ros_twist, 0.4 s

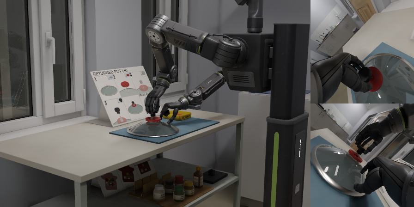R 477 48 44, 25 47 -85, 40 75 53, 20, tips 13 17 104, 13 62 105, 5 36 62, -8 34 55, -18 32 50. L 477 141 107, 0 0 -100, -4 -100 0, 48, tips 13 -9 105, 18 -70 106, 3 -70 105, -11 -70 102, -23 -72 92. Base. Camera -732 1701 494, 60 -78 -18, -79 -61 0

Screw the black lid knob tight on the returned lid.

right_twist: {linear: {x: 0.000, y: 0.000, z: 0.000}, angular: {x: 0.00, y: 0.00, z: 0.00}}
right_gripper: {position: 0.023}
right_thumb: {thumb_x: 0.000, thumb_y: 0.000, thumb_z: 0.000}
right_index: {index_x: 0.000, index_y: 0.000, index_z: 0.000}
right_middle: {middle_x: 0.000, middle_y: 0.000, middle_z: 0.000}
right_ring: {ring_x: 0.000, ring_y: 0.000, ring_z: 0.000}
right_little: {little_x: 0.000, little_y: 0.000, little_z: 0.000}
left_twist: {linear: {x: 0.002, y: 0.001, z: 0.000}, angular: {x: 0.00, y: 0.00, z: 0.00}}
left_gripper: {position: 0.043}
left_thumb: {thumb_x: 0.000, thumb_y: -0.009, thumb_z: 0.000}
left_index: {index_x: 0.000, index_y: 0.010, index_z: 0.000}
left_middle: {middle_x: 0.000, middle_y: 0.012, middle_z: 0.000}
left_ring: {ring_x: 0.000, ring_y: 0.013, ring_z: 0.000}
left_little: {little_x: 0.000, little_y: 0.010, little_z: 0.000}
cmd_vel: {linear: {x: 0.000, y: 0.000}, angular: {z: 0.000}}
